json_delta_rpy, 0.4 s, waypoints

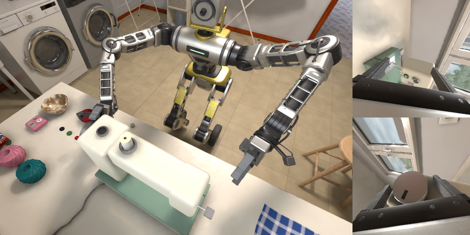R 698 -105 212, 74 52 43, 51 -1 -86, 110. L 603 358 201, 91 -22 -35, 31 -17 93, 110. Camera 848 291 711, -54 -30 -79, -49 87 1

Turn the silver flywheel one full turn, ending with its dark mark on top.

{"right": {"position": {"x": 0.4, "y": -0.3, "z": 1.5}, "rotation": {"roll": 0.8, "pitch": 31.1, "yaw": 0.4}}, "left": {"position": {"x": -0.2, "y": 0.0, "z": 0.2}}}
